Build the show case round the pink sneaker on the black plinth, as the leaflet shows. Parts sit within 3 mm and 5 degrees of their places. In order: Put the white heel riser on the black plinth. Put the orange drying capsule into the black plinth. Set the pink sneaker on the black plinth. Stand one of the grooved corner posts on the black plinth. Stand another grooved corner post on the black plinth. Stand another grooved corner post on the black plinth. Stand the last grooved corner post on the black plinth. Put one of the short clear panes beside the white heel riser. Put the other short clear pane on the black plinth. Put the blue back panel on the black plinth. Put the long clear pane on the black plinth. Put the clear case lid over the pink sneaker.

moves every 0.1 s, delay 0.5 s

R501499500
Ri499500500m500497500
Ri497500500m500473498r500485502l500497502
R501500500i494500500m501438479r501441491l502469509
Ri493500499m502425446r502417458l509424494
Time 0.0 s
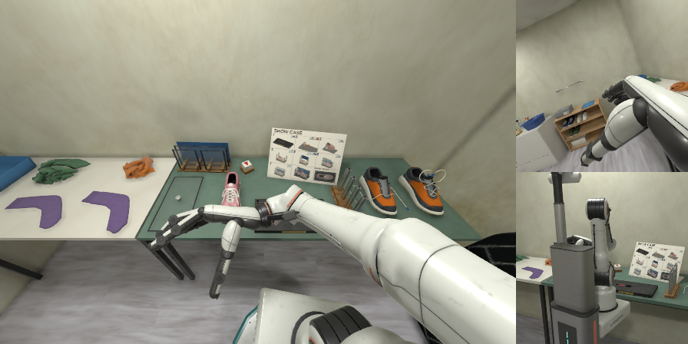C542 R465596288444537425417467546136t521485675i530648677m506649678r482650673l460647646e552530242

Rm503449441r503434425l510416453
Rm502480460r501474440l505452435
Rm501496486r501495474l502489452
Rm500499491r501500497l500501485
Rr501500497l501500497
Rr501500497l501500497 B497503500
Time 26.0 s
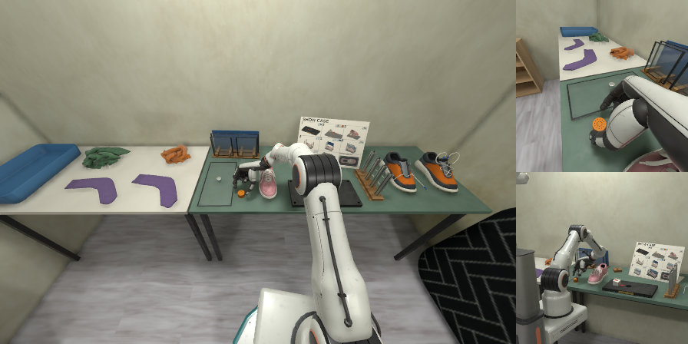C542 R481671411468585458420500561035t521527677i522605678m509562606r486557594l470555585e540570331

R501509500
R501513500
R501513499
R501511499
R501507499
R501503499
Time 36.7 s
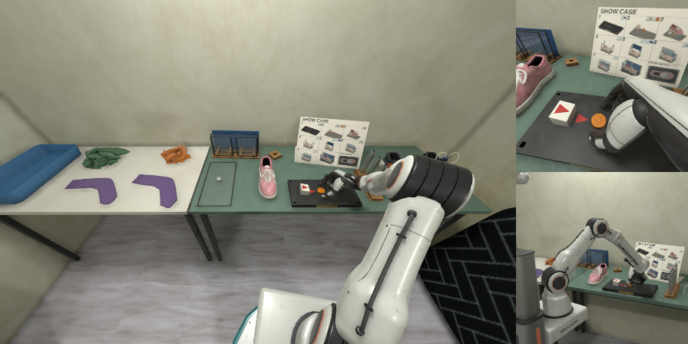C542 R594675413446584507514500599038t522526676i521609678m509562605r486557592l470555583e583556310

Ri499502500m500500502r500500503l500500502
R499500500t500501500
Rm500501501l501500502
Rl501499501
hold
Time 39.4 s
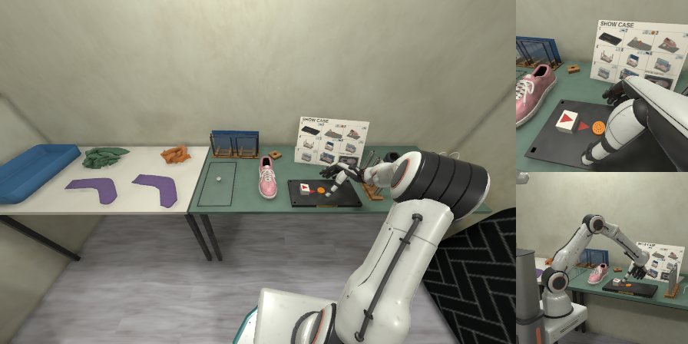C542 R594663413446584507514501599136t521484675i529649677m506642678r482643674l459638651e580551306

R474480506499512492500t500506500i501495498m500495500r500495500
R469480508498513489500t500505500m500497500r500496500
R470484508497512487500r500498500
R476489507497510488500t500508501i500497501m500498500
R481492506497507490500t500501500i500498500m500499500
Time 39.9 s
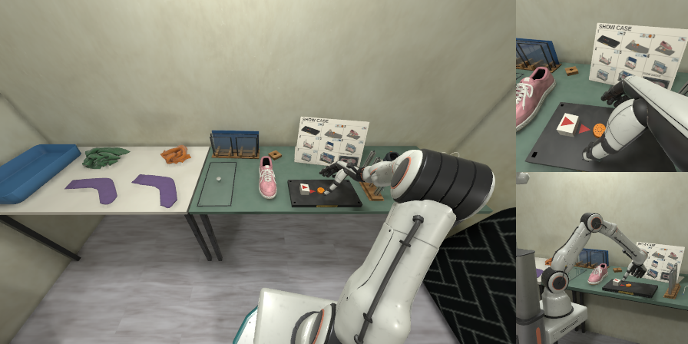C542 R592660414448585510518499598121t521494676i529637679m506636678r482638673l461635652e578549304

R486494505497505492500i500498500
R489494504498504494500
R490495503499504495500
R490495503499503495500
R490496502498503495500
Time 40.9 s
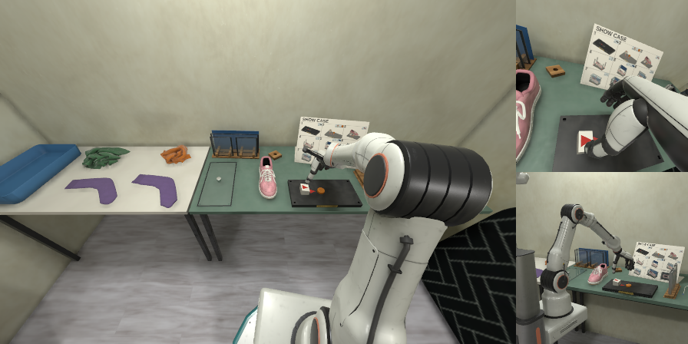C542 R574651421480597514547497588108t521502677i530631678m506631678r482632673l460634652e556537294

R479495507494510489500
R476494509493513489500
R475494510493514490500
R472494511494515492500
R470494511497516495500
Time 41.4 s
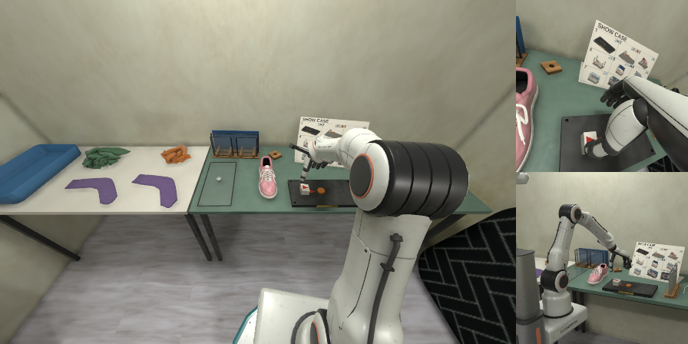C542 R569649423492599509555497583108t521502677i530631678m506631678r482632673l460634652e552537295

R469494511501516499500
R471495509504516502500
R473496507507515504500
R474496507510513504500
R474496507511512505500
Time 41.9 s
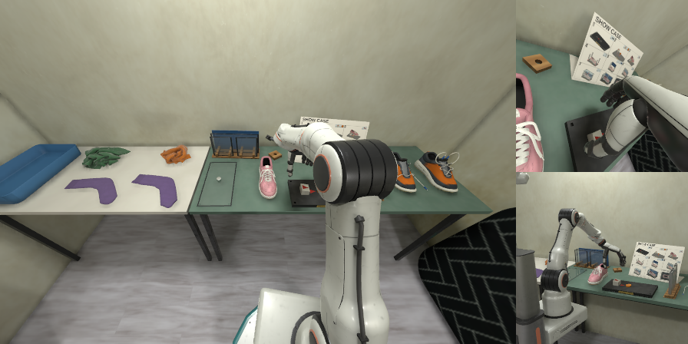C542 R556646428510600499575494566108t521502677i530631678m506631678r482632673l460634652e542544306

R473497507512512505500
R472498507512513503500
R469498509511514502500
R467501511509513501500
R467507512506513500500
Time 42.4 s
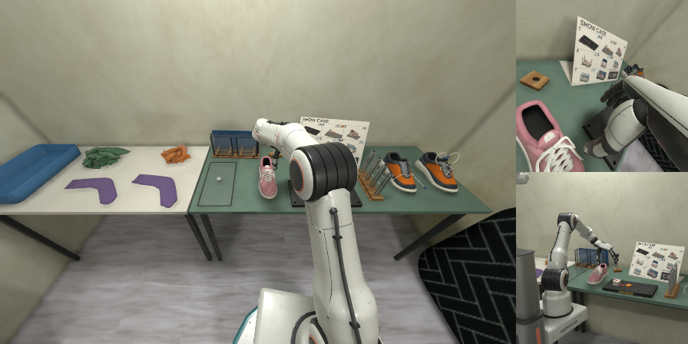C542 R541643434506599510591490541108t521502677i530631678m506631678r482632673l460634652e533550313

R473513510503511500500
R484519506501507500500
R495519502500503500500
R499514499
R500507499
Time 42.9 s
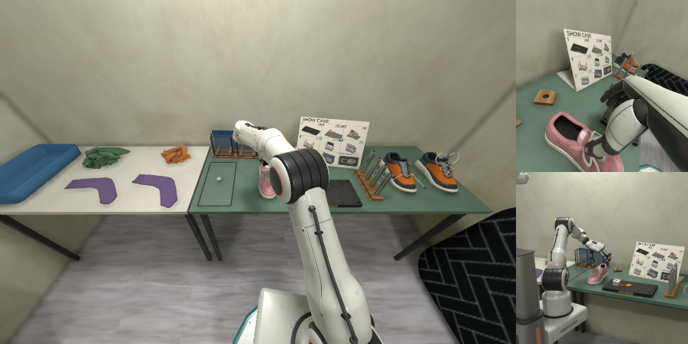C542 R524643441507596528598488515108t521502677i530631678m506631678r482632673l460634652e524557318

hold
R501500499
hold
hold
hold
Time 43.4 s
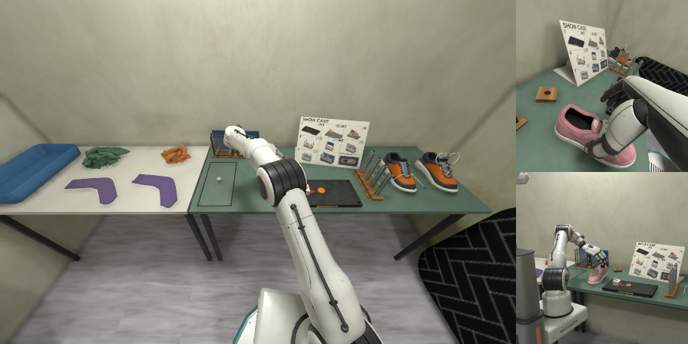C542 R518651443510595529599488504108t521502677i530631678m506631678r482632673l460634652e518570325

hold
R502498498
hold
R502499499
hold
R501499499
hold
R501503499
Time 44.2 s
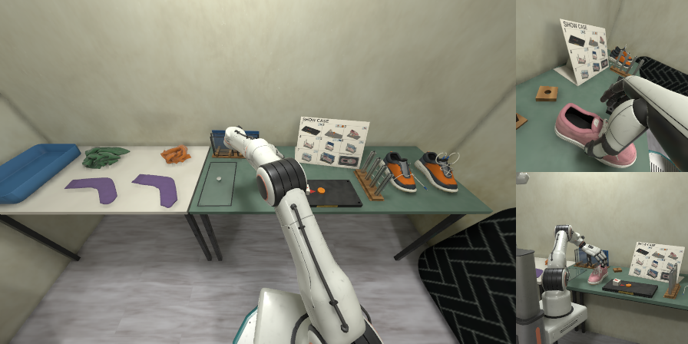C542 R518652443510595529599488505108t521502677i530631678m506631678r482632673l460634652e518570325

R501509499
R501517499499500500500
R502521499
R502523499
R501523499
R500521499
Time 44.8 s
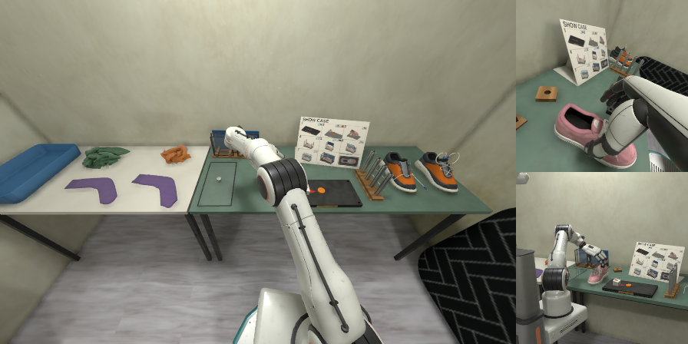C542 R518652443510595529599488505108t521502677i530631678m506631678r482632673l460634652e518570325

R501519499
R501513498
R501508498
R500503499
hold
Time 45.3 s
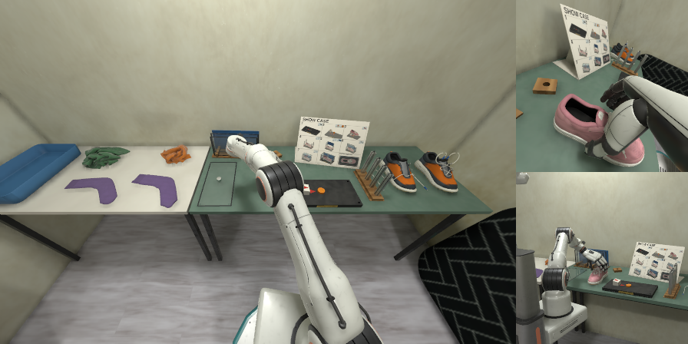C542 R518664443510595528599488505108t521502677i530631678m506631678r482632673l460634652e517574328

hold
Rt500503500i500498500m500498500r500498500l500498501
R501499499t500505500i500495500m500495500r500495500l500496502
Rt500505500i500495500m500495500r500495500
Rt500505500i500495500m500495500r500495500l501495502
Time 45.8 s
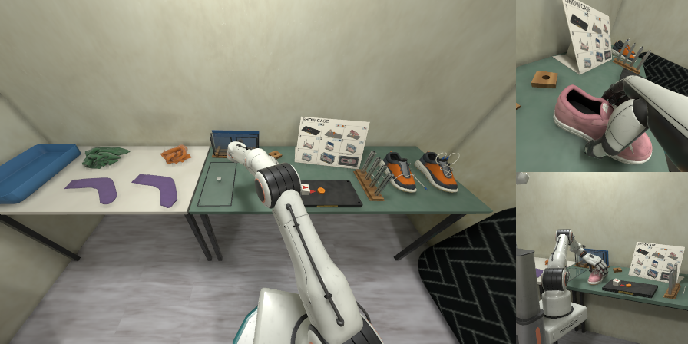C542 R518671443510595528599488505108t521502677i530631678m506631678r482632673l460634652e516577329

Rt500505500i500495500m500495500r500495500l500495501
Rt500505500i500495500m500495500r500495500
Rt500505500i500495500m500495500r500495500l500496500
Rt500505500i500495500m500495500r500495500l500496500
Rt500505500i500495500m500495500r500495500
Rt500505500i500495500m500495500r500495500l500497500
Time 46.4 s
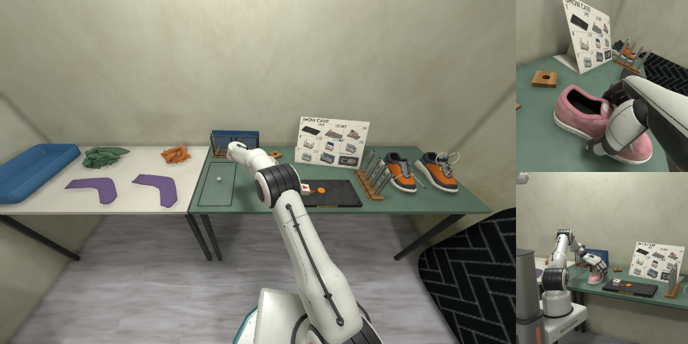C542 R518671443510595528599488505097t521507676i530626678m506625678r482626673l461628655e516577329

Rt500504500i500495500m500495500r500495500l500497499
Rt500499500i500495500m500495500r500495500l500497499
Ri500495500m499500500r500501500l500496500
Ri500495500m500501500r500501500l500494500
Rt500506500i500498500m500498500r500499500l500494500
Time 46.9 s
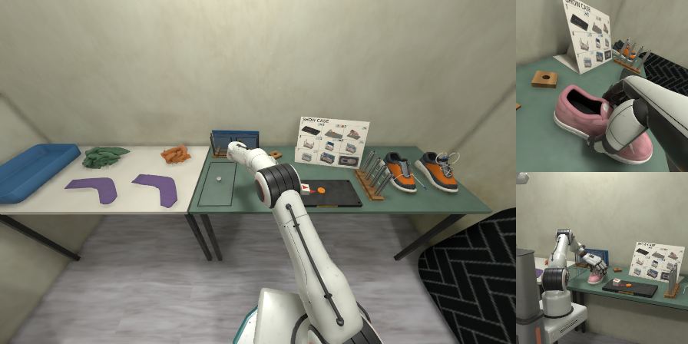C542 R518671443510595528599488505081t521515676i530617678m506617678r482618673l461620656e516577329

Rt501521498i500491499m500493499l500499500
Rt502536495i499484498m500490498r500496499l500498500
Rt502541492i499481496m500490497r500495499
Rt502542492i499478496m500488497
Ri500478496r500495500l501496500
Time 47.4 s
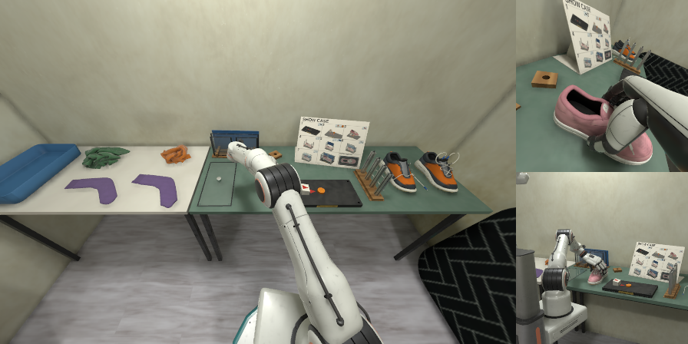C542 R518671443510595528599488505076t521514677i530610678m505614678r482616673l461614655e516577329

R501499499500501499500m501488498
hold
hold
R501494499
R501489499
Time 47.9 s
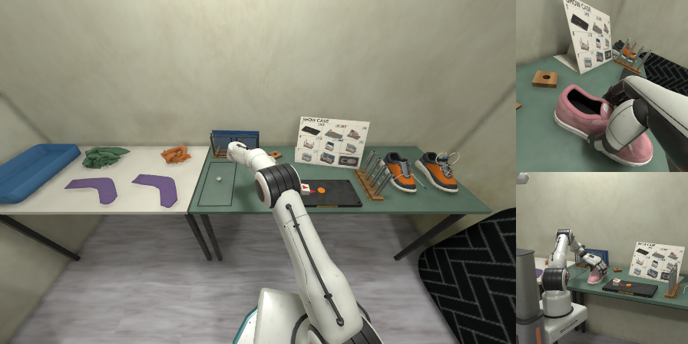C542 R518671443510595528599488506071t522518677i529610678m505611678r482613672l461613655e516577329

R501483499
R500482499t500542491r501495499
R500484498
R501488499
R501492499
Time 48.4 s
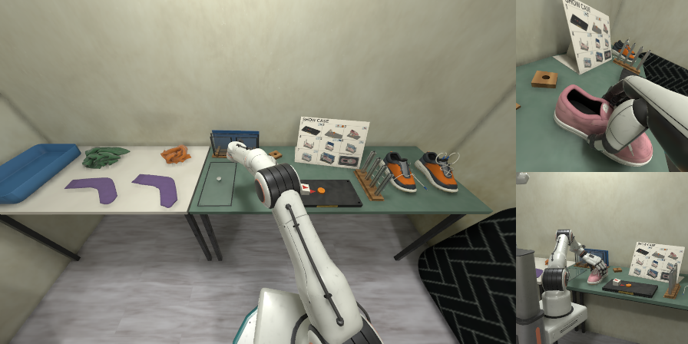C542 R518671443511596528599488505071t523517677i530609678m506611678r482613673l461612655e516577329

hold
hold
R502491498500498500500
R504483497500496500500t499542491
R512473495500491501500
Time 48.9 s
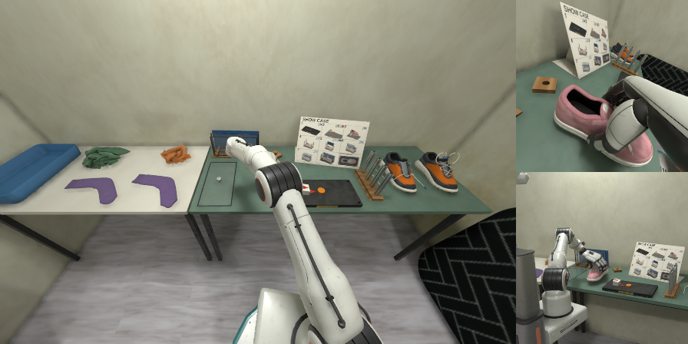C542 R518664443511595528599487505071t523517677i530609678m506611678r483613672l461612655e517575328

R520469491499486500500
R529470488497484500500
R533476486495484499500
R533482486495484498500
R531486487494483498500
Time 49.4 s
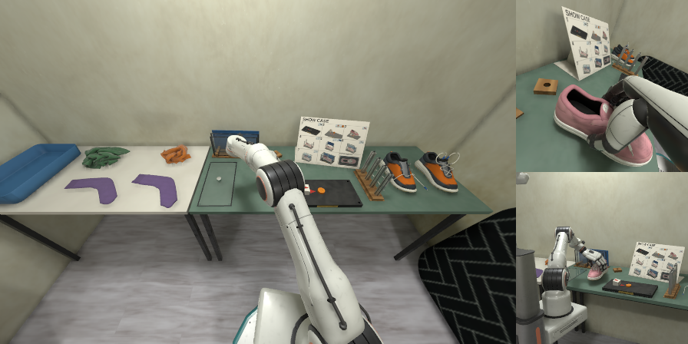C542 R519661443510595528599487508071t523517677i530609678m506611678r483613672l461612655e518571326

R532488487494483497500t498542491
R531490488495484497500
R531491487496483497500
R531492487497483498500
R531492487499483499500
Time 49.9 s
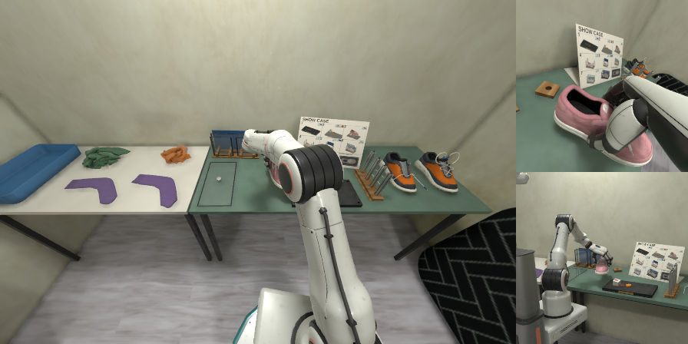C542 R533648437504597524592487537071t523517677i530609678m506611678r483613672l461612655e530551313

R531493487501483501500
R531494487503483503500
R530495487504484504500
R524496490503488504500
R518496493503491504500
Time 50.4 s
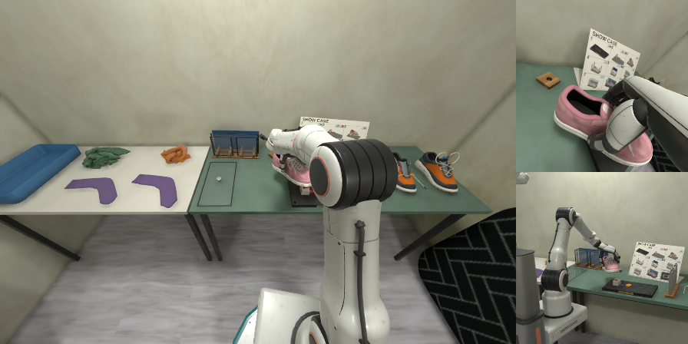C542 R549645431502599516574488566071t522517677i530609678m506611678r483613672l461612655e540541302

R513497495502493504500
R512497495502495503500
R511497496501497502500t498542491r500496500l502496501
R510497496501497501500
R509497497501497501500
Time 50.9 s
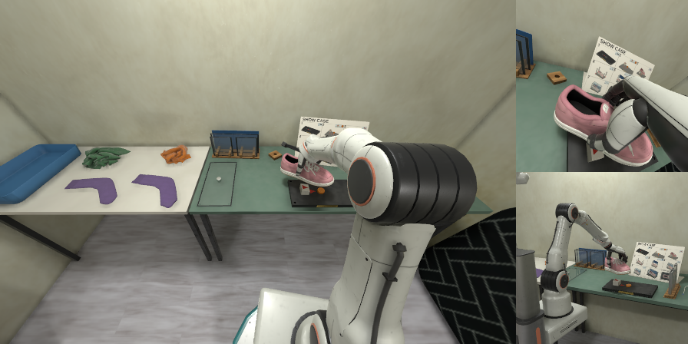C542 R564643425492598518550488586071t522517677i530609678m506611678r483613672l461612655e549535292

R510498496501497502500l501499500
R510499495501496502500
R511500494500495503500
R512499494501495503500
R515500494502493504500
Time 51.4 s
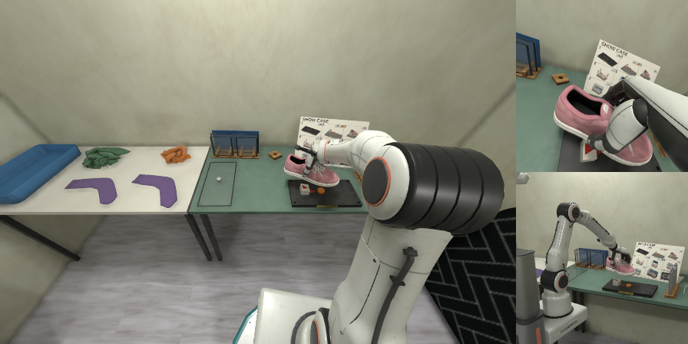C542 R569643423485597519542488590071t521517677i530609678m506611678r482613673l461612655e553535290

R517501493501491505500
R523502492501488506500
R528505490502485508500
R532511489502484508500
R531517489501485507500
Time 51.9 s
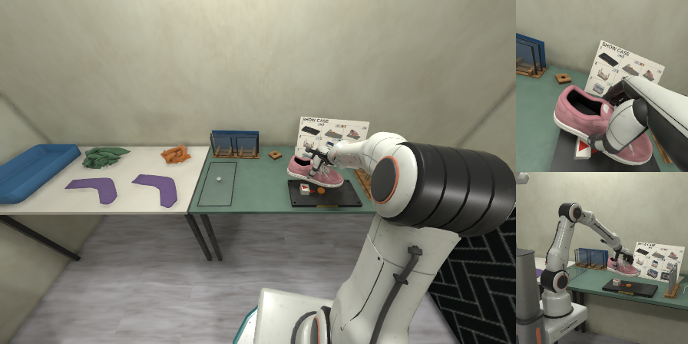C542 R574643421479596520534489593071t521518677i530609678m506611678r482614673l461613655e556535289

R524522491500487505500
R513524495500490503500
R504519497500494501500
R501512498
R500505499
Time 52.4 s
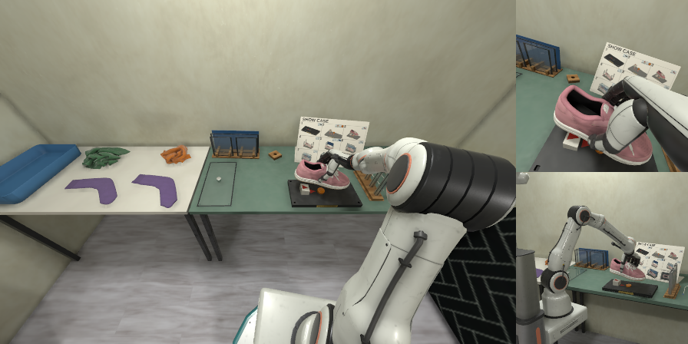C542 R585646417463592515512488599071t520518677i530609678m506611678r482614673l461614655e568540295

Rt501541491m500488497
hold
hold
hold
hold
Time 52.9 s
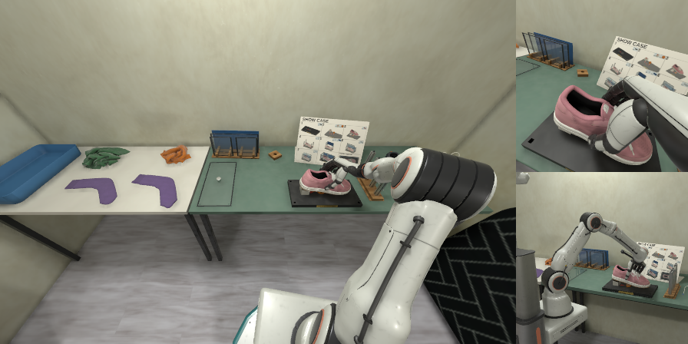C542 R592657414457590509496488599071t520518677i530609678m506611678r482614673l461614655e578548303

R499498499
hold
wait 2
R499500499
R498502498499500501500
R498503498t502542491l500498500
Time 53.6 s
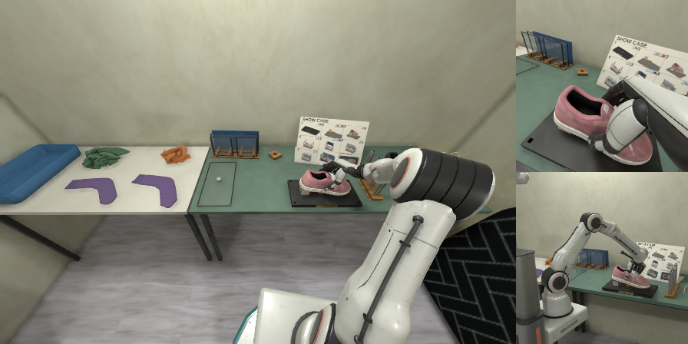C542 R592658414457590509497488599071t520518676i530609678m506611678r482614673l461614655e578549304

R499503499
R499502499
R499501499
hold
hold
R500499499t501532495i500484498m500491498r500496500l500498500
